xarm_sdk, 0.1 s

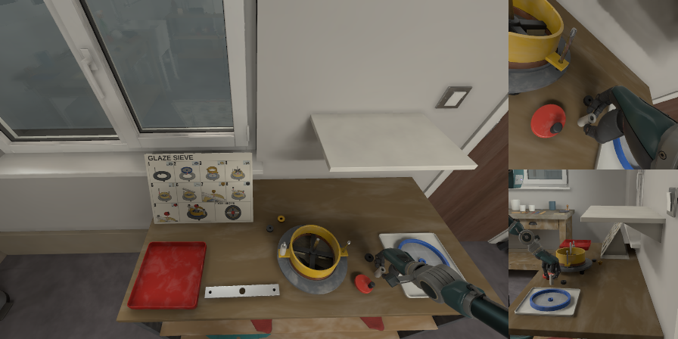R 398 -460 46, 0 0 -100, 100 -1 0, 18, tips 15 28 125, 24 63 125, 6 60 125, -10 42 56, -22 41 51. Base. Camera 133 -10 822, 71 -3 -71, -4 -100 0
arm.set_servo_cartesian([397.9, -460.0, 46.4, 180.0, -0.3, 89.4])
arm.set_gripper_position(160)
arm.move_thumb(15.0, 28.1, 124.7)
arm.move_index(23.9, 62.6, 125.4)
arm.move_middle(6.5, 59.8, 125.3)
arm.move_ring(-9.9, 42.0, 56.2)
arm.move_little(-21.6, 41.5, 50.9)
base.move(0.0, 0.0, 0.0)

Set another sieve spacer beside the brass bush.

arm.set_servo_cartesian([398.5, -458.8, 71.3, 180.0, -0.2, 89.4])
arm.set_gripper_position(311)
arm.move_thumb(15.0, 20.1, 124.7)
arm.move_index(23.9, 71.6, 125.4)
arm.move_middle(6.5, 72.8, 125.3)
arm.move_ring(-9.9, 41.0, 60.2)
arm.move_little(-21.6, 40.5, 53.9)
base.move(0.1, -0.1, 0.0)
